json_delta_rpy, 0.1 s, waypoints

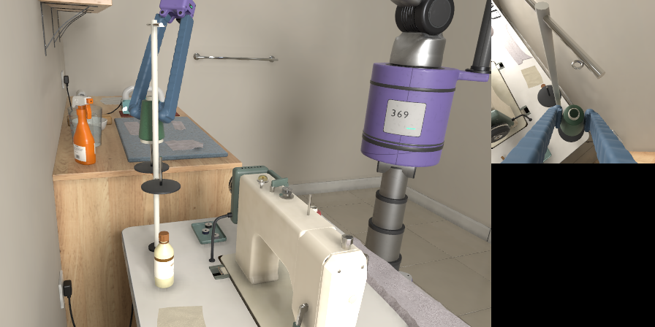R 802 -566 348, 45 3 -89, 5 -100 -1, 52. Camera 1633 52 550, -88 -37 -31, -41 91 5

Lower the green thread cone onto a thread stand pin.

{"arm": {"position": {"x": 0.0, "y": 0.1, "z": -50.0}, "rotation": {"roll": -0.3, "pitch": -0.4, "yaw": -0.1}, "grip": 0.22}}
